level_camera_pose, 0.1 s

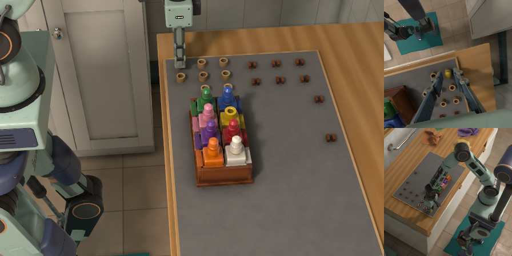R -34 983 1090, 0 100 0, -8 0 100, 33. Base. Camera 1037, 0 76 65, 100 0 0
R491746523500600500492500600033 B500500500

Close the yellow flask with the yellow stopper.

R491747523500600500492500600033
